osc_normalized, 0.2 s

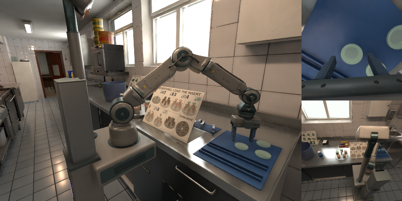R 511 -389 53, 0 0 -100, 68 -73 0, 71. Base. Camera -233 -610 429, 59 76 -25, 78 -62 -3

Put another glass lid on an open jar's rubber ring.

[-0.008, -0.010, -0.084, 0.000, 0.000, 0.000, -0.30, 0.000, 0.000, 0.000]
